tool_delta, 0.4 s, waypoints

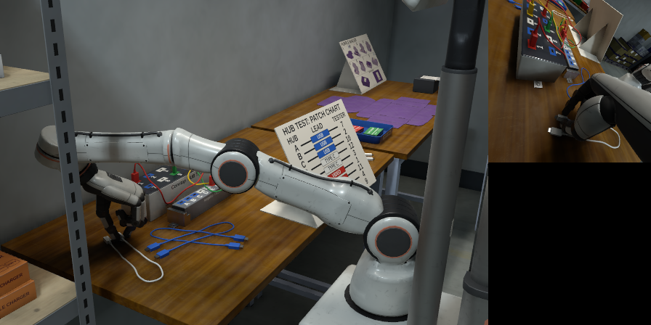R -302 658 1216, 0 100 1, 93 -1 37, 1, tips 21 46 177, 29 75 177, 9 62 105, -14 57 94, -30 56 85. Base. Camera 1560, 0 36 93, 100 -1 0

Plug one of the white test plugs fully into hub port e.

R499497502501499500502t500498500i501497499m500500500r500500500l500500500 B500500500
